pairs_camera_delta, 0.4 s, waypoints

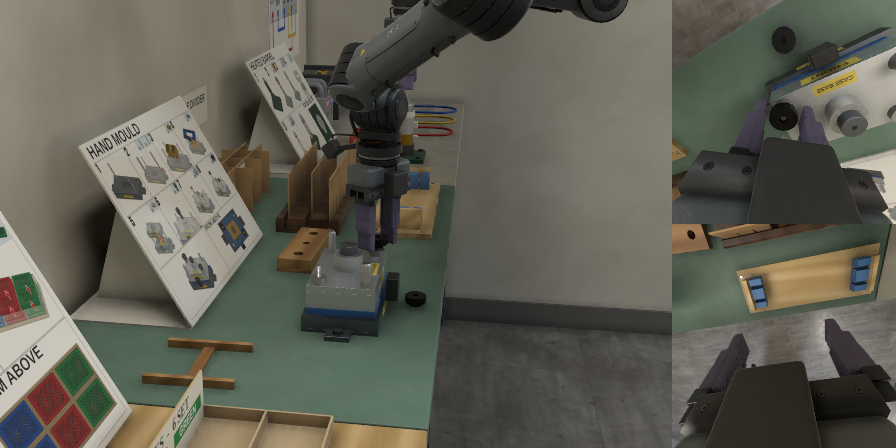R 137 -278 1666, -1 95 31, 14 -31 94, 94. L 65 22 1353, 0 95 31, -71 22 -67, 41. Base. Camera 536, 1 -95 -31

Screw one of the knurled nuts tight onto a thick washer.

R: position x=+0 y=+0 z=+0 | L: position x=+1 y=+0 z=+0 rotation rx=+0.4 ry=-46.6 rz=-15.2 | base forward=+0 left=+0 turn_left=+0.0
